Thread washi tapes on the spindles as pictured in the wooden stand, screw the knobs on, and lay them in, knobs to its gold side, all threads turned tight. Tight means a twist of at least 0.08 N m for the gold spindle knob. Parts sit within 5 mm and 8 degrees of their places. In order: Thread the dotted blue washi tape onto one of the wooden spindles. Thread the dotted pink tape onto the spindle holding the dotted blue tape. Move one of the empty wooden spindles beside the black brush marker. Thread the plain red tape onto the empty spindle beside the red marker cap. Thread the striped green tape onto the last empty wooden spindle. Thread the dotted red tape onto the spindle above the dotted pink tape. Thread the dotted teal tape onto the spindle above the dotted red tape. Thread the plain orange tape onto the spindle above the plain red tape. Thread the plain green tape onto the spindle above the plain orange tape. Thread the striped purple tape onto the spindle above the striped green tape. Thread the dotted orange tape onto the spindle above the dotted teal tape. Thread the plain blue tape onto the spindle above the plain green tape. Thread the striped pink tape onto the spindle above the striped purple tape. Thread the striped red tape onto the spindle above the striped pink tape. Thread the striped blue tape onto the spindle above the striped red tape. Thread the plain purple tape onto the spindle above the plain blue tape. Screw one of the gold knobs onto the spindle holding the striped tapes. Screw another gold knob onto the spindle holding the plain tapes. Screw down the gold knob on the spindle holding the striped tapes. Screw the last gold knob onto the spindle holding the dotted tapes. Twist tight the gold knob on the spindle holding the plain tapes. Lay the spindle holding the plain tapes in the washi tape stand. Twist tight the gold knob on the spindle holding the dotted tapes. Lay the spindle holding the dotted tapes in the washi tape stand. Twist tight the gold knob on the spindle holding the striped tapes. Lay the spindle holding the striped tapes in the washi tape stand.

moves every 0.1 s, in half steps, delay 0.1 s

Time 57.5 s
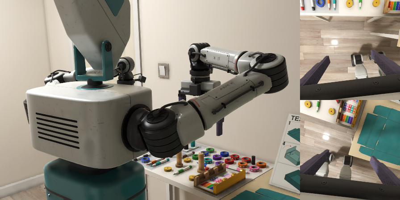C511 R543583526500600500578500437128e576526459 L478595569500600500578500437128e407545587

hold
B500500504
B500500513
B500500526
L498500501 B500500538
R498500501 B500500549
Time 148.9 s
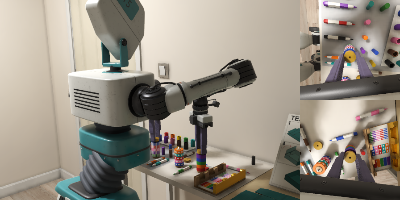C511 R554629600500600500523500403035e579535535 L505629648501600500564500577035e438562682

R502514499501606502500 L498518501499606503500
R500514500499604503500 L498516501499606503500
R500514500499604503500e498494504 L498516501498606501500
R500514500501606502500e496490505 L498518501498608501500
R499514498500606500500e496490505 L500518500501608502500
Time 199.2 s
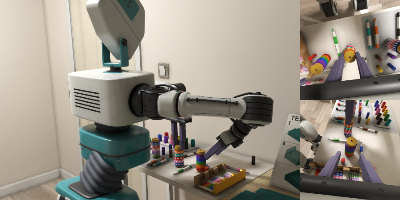C511 R563629590453571553575500567057e578556486 L531629617500600500453500588035e475557666

L498514501498606501500
L498514501500604500500
L497514499500604500500
L498514501500606500500
L498514501501606502500
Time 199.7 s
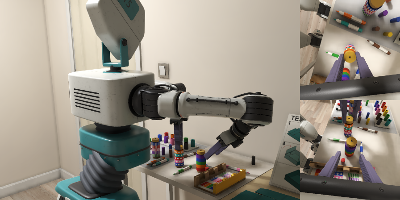C511 R563629590453571553575500567057e578556486 L531629617500600500540500592035e475556666

L498514501501604502500
L498514501501604502500
L498514501498604501500
L498514501498606501500
L498514501500606500500
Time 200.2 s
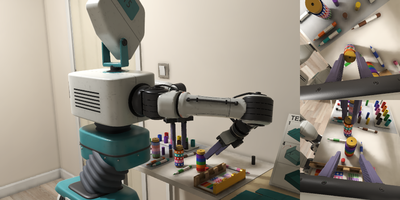C511 R563629590453571553575500567057e578556486 L531629617500600500599500516035e475556666

L498514501501604502500
L498514501501604502500e502494499
L498514501500606500500
L498514501500606500500
L499514503500604500500
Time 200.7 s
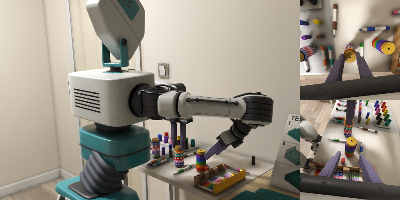C511 R563629590453571553575500567057e578556486 L531629617500600500567500426035e475554666

L499514503500604500500
L498514501500604500500
L500514500501606502500
L500512500501598502500
L498508501500560500500
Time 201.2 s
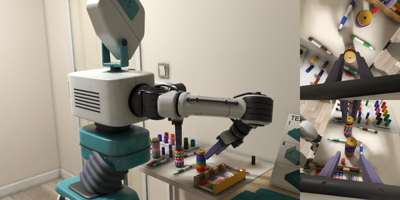C511 R563629590453571553575500567057e578556486 L531629617500600501474501403035e475554666

L498502501500522500500
hold
hold
L498502501500500500511
hold
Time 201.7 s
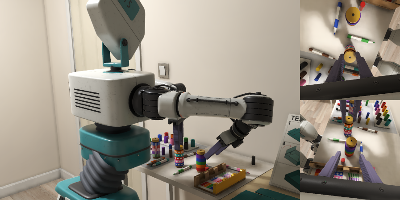C511 R563629590453571553575500567057e578556486 L531629617501600500458501409035e475554666

hold
L500502500
hold
hold
L500500500500492500500
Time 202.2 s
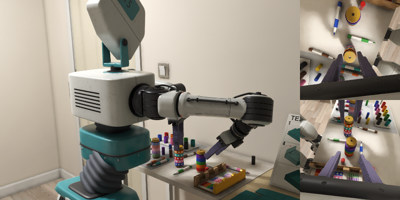C511 R563629590453571553575500567057e578556486 L531630617500600500458501409046e475554666

L500500500500456500500
L500498500500418500500
L500498500500402500500
L500500500500398500500
L500500500500398500500
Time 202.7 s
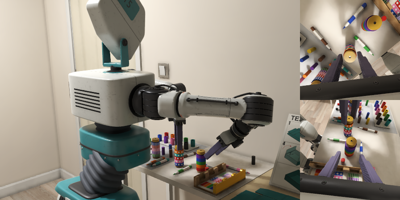C511 R563629590453571553575500567057e578556486 L531629617500600500519500402046e475554666

L500500500500398500500
L500500500500398500500e501494502
L500500500500398500500
L500498500500400500500
L500500500500400500500
